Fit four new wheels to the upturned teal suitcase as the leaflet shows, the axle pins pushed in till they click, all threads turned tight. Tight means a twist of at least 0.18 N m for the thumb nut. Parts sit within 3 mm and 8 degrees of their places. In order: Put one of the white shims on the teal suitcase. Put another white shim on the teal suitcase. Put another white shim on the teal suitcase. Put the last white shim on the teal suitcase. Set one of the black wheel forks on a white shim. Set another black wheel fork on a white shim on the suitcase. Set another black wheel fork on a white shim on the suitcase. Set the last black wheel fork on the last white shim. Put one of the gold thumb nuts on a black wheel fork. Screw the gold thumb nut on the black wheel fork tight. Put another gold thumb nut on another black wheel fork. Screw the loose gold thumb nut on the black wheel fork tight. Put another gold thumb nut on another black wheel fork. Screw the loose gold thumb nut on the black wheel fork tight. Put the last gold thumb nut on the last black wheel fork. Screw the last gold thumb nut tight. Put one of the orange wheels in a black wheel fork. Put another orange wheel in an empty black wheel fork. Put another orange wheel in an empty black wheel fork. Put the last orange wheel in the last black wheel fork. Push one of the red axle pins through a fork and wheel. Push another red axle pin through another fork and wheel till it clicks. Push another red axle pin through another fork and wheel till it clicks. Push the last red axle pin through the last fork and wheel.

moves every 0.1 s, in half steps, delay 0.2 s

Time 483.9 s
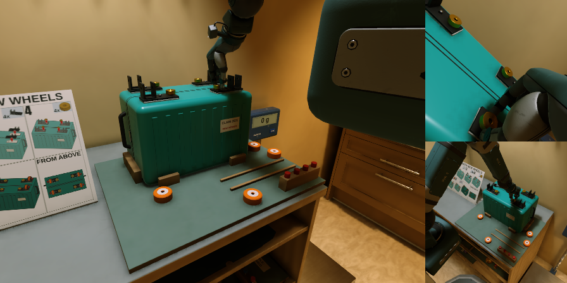C524 R503531427503600501455500589010t512529624i516563625m506545563e538405359

R504500501492530520500
R505500503494530521500
R505500503494530521500
R506500500497530522500
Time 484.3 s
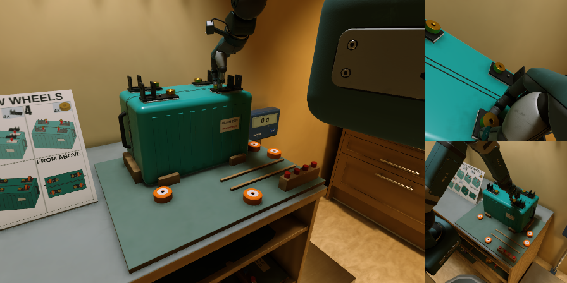C524 R503531427488599497475500597009t514530624i516563625m506545563e539405359

R506500500497528522500
R505500503498518513500
hold
hold
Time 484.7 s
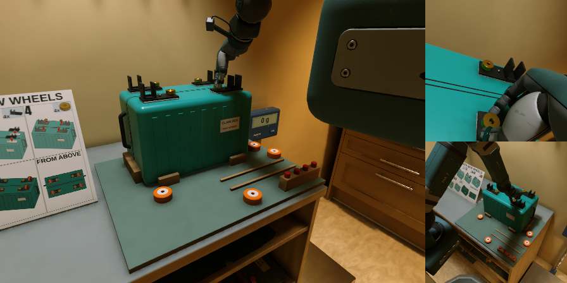C524 R503531427474597498493500600009t513530624i516563625m506545563e539405359

Rt507516495i501486495
Rt502506499i500495499
Rt500499500i500501500
Rt500497500i500504500
Rt501496500i501505500
Rt502493500i500509500m500499505
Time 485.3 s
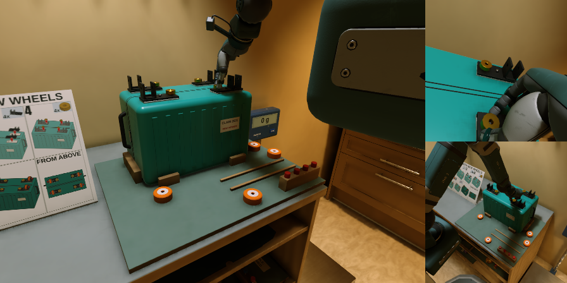C524 R504531427474597498493500600013t512527624i516565625m506545563e539405359

Rt502494500i499506500m500498507
Rt502496500m500499509
Rt501499500
Rm500501504
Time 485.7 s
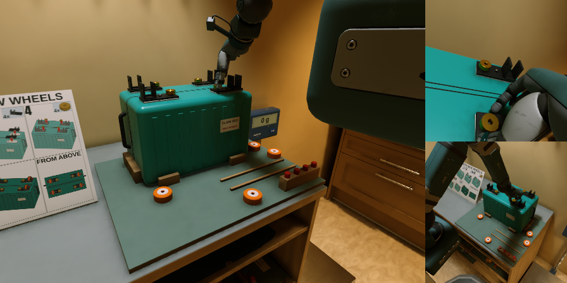C524 R504531427474597498494500600022t515521624i515572625m506543570e539405359

hold
hold
R510458505t500488500i500512500m500500501
R525422513501500497500i500513500
R551424521504502492500
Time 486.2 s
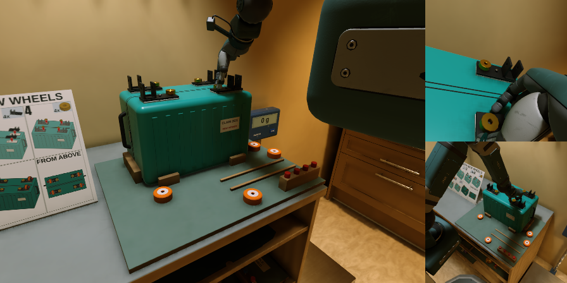C524 R504531427475597498494500600023t515521624i515573625m506544573e540403358

R576456531504502488500t500495500
R587496538504500486500
R589526539503500484500
R582552536501498485500
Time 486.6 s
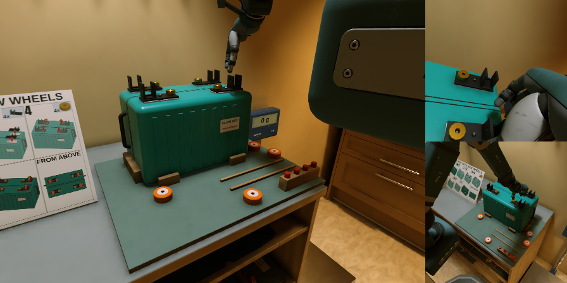C524 R516517433480598501494498600041t515509625i515585625m506543574e548398354

R572570533501496485500
R560584528501494485500
R551592525501490485500
R541596522503488484500
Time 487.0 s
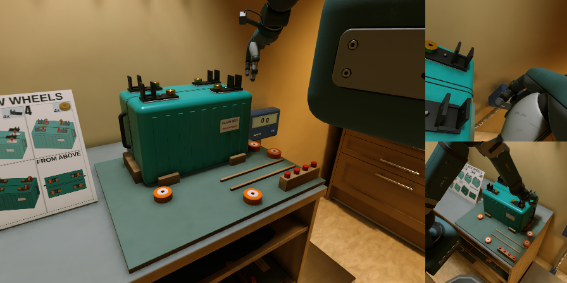C524 R532529440491600502492497600042t515508625i515585625m506543574e552406365

R532600519501486485500
R523602518501486485500
R514604516502486487500
R507604515502486489500
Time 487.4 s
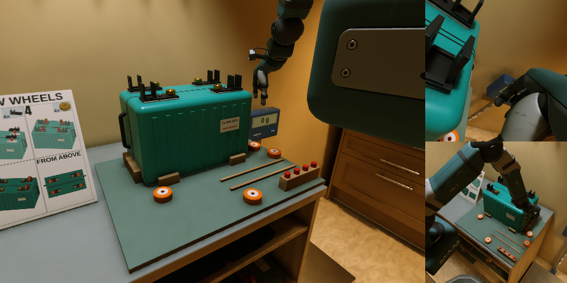C524 R540550445502600502483498599042t515508625i515585625m506543574e553422377

R501600515501486489500
R496588514500490494500
R496572512499494496500
R496542508
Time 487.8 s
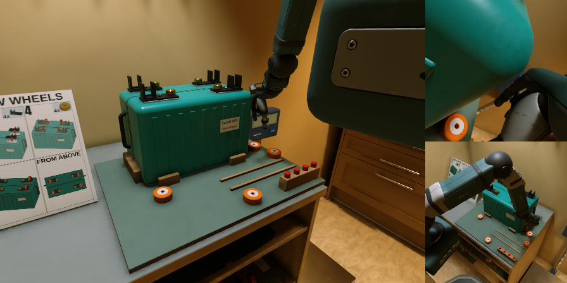C524 R541572448510599503473500596042t515508625i515585625m506543574e552441384

hold
R499500498
hold
R500502500
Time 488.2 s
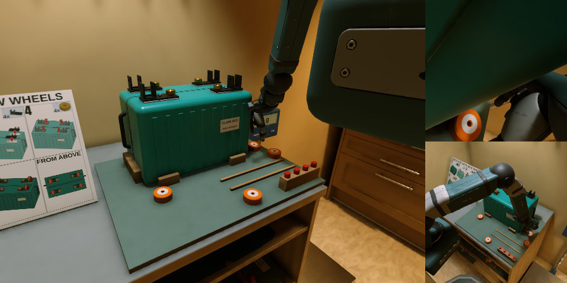C524 R541579450511599503471501596042t515508625i515585625m506543574e551446386

R493514498502498499500
R485528494
R485534494
R492534496500498500500
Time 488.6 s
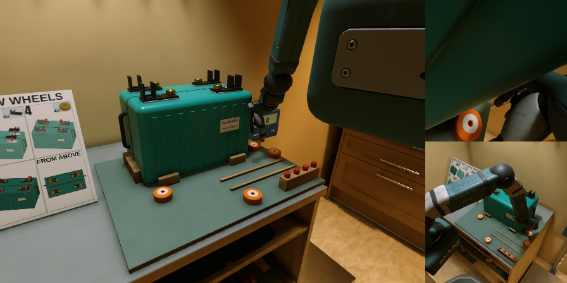C524 R540581449511599504470500596042t515508625i515585625m506543574e551449386

R497528497
R497522499
R500518500
R500514500
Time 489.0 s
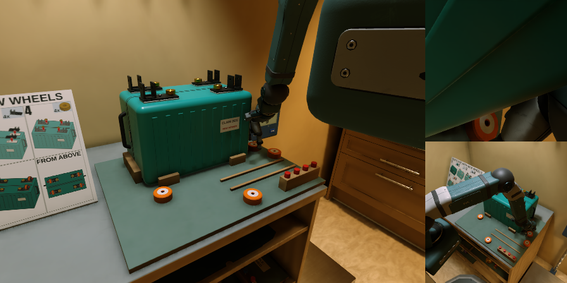C524 R538588449511599504469500595042t515508625i515585625m506543574e550454387

R500508500
hold
R500500500
hold
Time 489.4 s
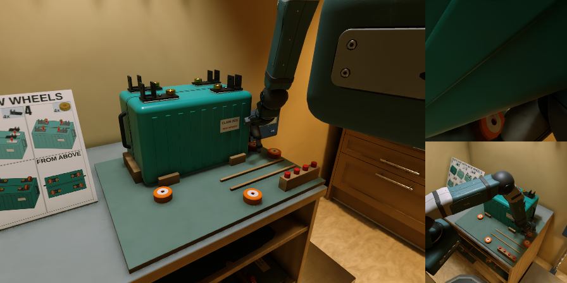C524 R538590448511599504469500595042t515508625i515585625m506543574e550456387

Rt500505500i500494500
hold
Rt500505500
Rt500504500i500495500
Ri500495500
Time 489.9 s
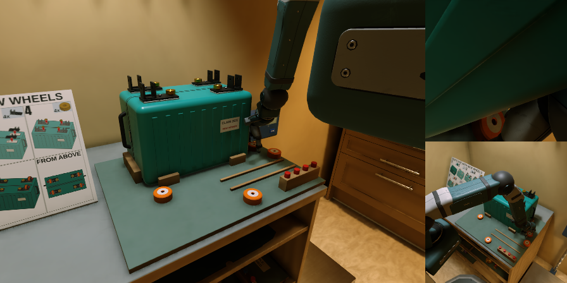C524 R538590449511599504470500595035t515512625i515580625m506543574e550456387

Rt500503500i500495500
Rt500504500i500495500
Rt501504500i500501500
Rt501502500i501497500
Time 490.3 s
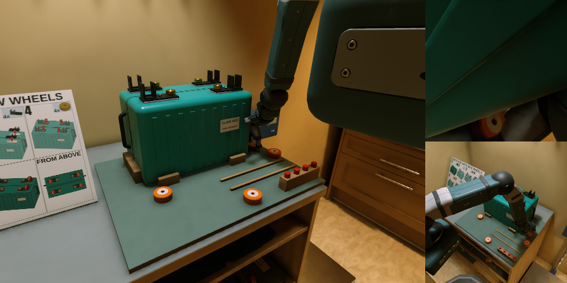C524 R538590449511599504470500595029t515515625i515575625m506543574e550456387

Rt501506499i501493499m500500497
Rt500505499
Rt500507499i500492499m500500497
Rm500500497
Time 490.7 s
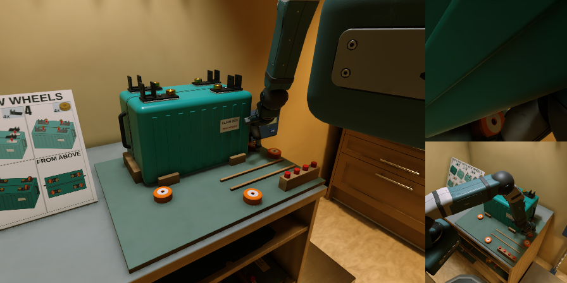C524 R538590449511599504470500595028t515516624i516575625m506544572e550456387

Rm500500497
Rm500500497
R500498500
R500482500m500500497
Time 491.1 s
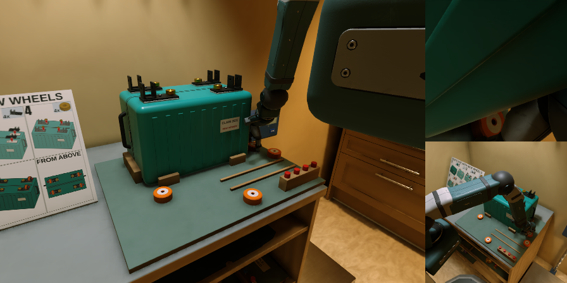C524 R538590449511599504470500595028t515516624i515574625m506544568e550456387

R502464499
R506444498
R509430497502502499500m500501498
R508412499
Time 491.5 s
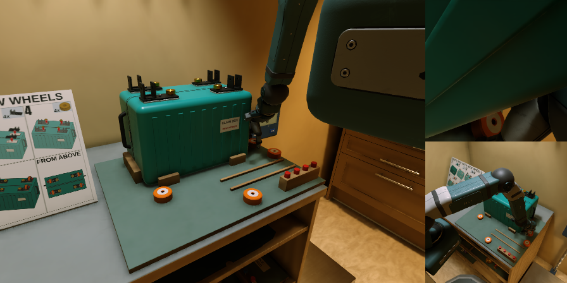C524 R538584448511599504470500595028t515516624i515574625m507544566e550450386

R501398504502500499500
R489392512500496500500
R479392520499494498500
R471394527499492498500
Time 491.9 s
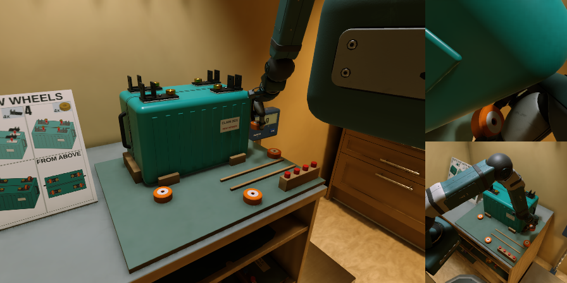C524 R539563449511599506469498595029t515516624i515574625m506545564e551432381

R464396531499492498500
R457400534499490498500
R450404534499490498500
R444408534499490498500
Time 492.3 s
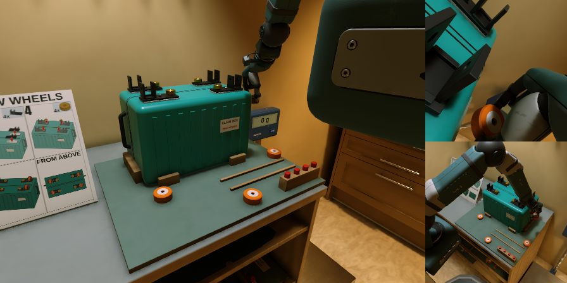C524 R531541455513599506463499593029t515516624i515574625m506545564e549419374

R438412534499488498500
R431420534501486497500
R428432531501486497500
R431458521499488498500
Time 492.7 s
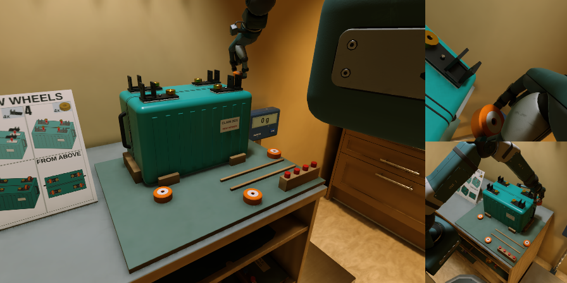C524 R519523462514599507455499590029t515516624i515574625m506545564e545414369

R439482514500490500500
R462496506502494499500
hold
hold
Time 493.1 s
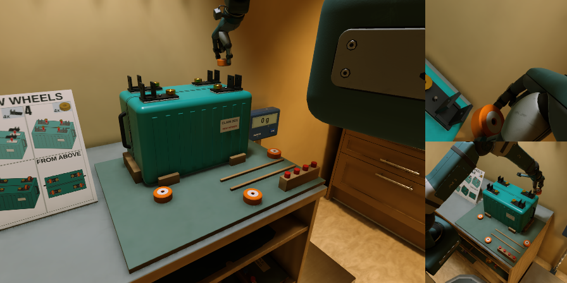C524 R507517466514599508449500586029t515516624i515574625m506545564e541415369

R500498500500500500500
hold
hold
R498516501
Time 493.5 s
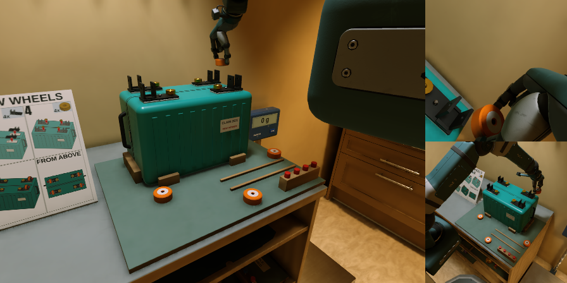C524 R507517466514599509449500586029t515516624i515574625m506545564e541415369

R498528501t499507499i501493499
R498530501
R501522502
R502516499
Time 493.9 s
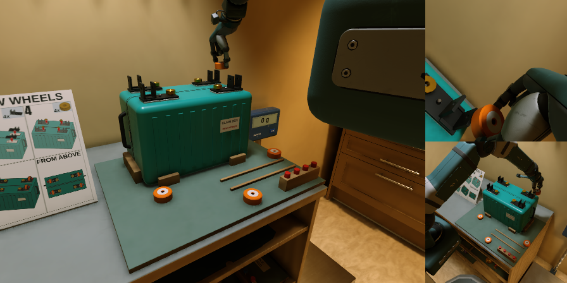C524 R507522466514599509449500586029t514516624i515574625m507545564e540418371

R502514499
R499514498
R497514497
R494512496
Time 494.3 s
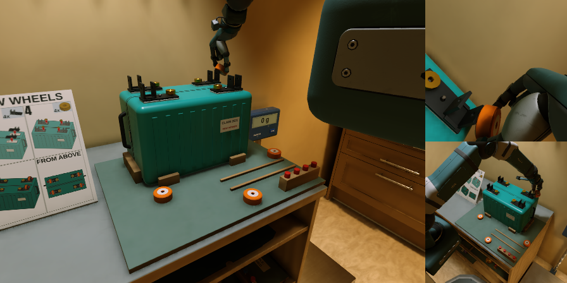C524 R507525466514599509449500586028t514516624i515574625m506545564e540419372

R492510496
R492506496500500500500
R492504496
hold
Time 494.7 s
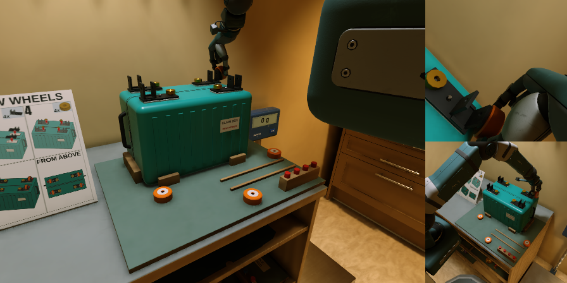C524 R506527465514599509449500586028t513516624i515574625m507545564e539420372

R497498499500500500500
R503492501t502507500
R505486503
R505474503
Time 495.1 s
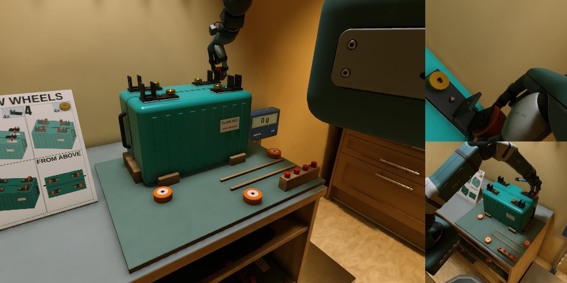C524 R505527465513599508449500586029t513516624i515574625m506545564e539420372

R503464501
R500458500
R494460496
R484470491499500503500
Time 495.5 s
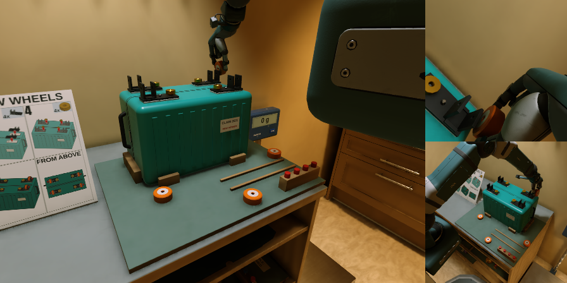C524 R506520465514599509449500586029t515516625i515574625m506545564e540417370

R473482484497500503500
R468492481497500503500
R471500482497500503500
R482504489
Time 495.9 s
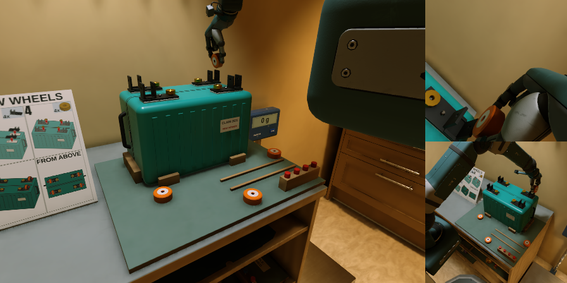C524 R501515462512599507449500586029t515516625i515574625m506545564e539414367

R492502496
hold
hold
R499506498
R499512498
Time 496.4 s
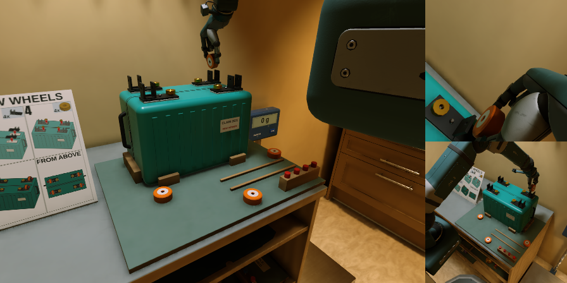C524 R499516461511599506449500586029t515516625i515574625m506545564e538414367

R499516498
R500514500
R503512501
R503508501
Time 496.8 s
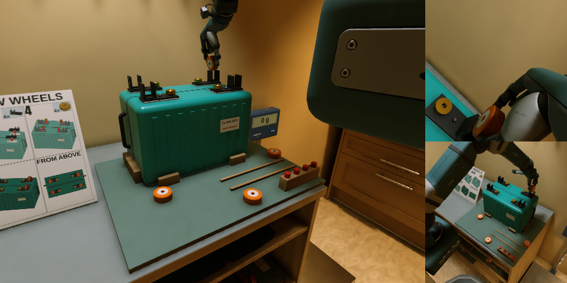C524 R498519461511599506448500586029t515516625i515574625m506545564e537415368

R503506501
R503506501
R503510501
R503516501
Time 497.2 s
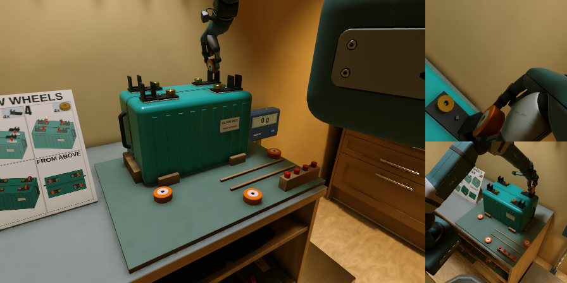C524 R499520461511599506449500586029t515516625i515574625m506545564e537416368

R502518499
R500518500
R500518500
R500518500
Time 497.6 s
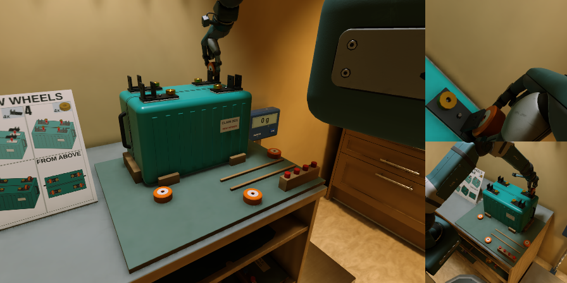C524 R499523461511599506449500586029t514516625i515574625m506545564e537418370

hold
R500504500
hold
hold
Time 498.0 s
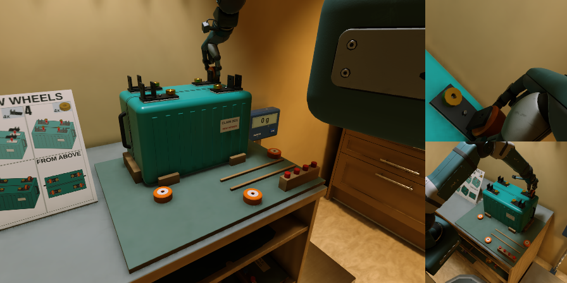C524 R499526461511599506449500586029t514516625i515574625m506545564e537419371

Rt501505499i500495499
Rt500502500i500498500
Rt500499500i500501500
Rt500497500i500503500
Rt500495500i500505500
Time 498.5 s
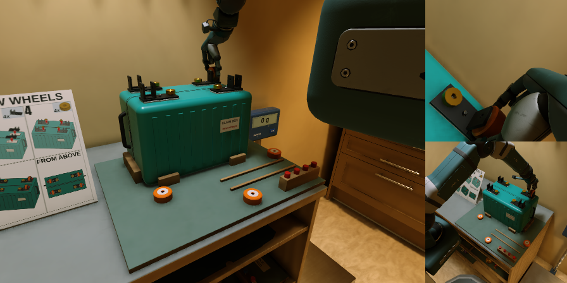C524 R499527461511599506449500586030t514515625i515575625m506545564e537419371

Rt501492500i501510500m500499504
Rt501496500i500508500m500500506
Ri500504500m500500506
Rm500500506
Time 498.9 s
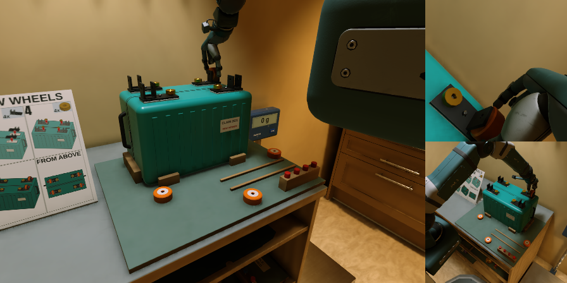C524 R499526461511599506449500586040t514508625i515584625m507544567e537419371

hold
hold
Rm500500502
hold
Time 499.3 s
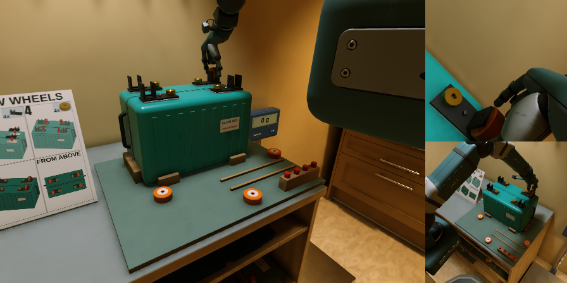C524 R499526461511599506449500586040t515509625i515584625m506544574e537419371

hold
R496462489i500501500
R493430473501498502500
R488438441501496502500
R487472412501494502500
R486498397499494503500
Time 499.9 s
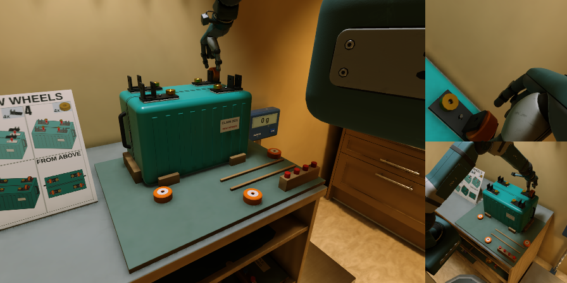C524 R498518457510599507448499585041t515509625i515585625m506544575e538411364

R486510395499494503500
R488516394499494503500
R488518396499492503500
R486522397496492501500
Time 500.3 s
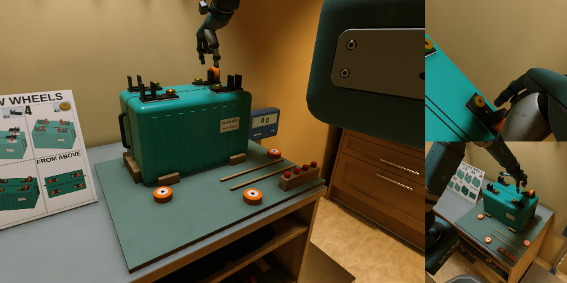C524 R496517436508599508444498583041t515509625i515585625m506544575e538401354

R486524397496490501500
R484528398499490503500
R482530398499490503500
R479536401496488501500
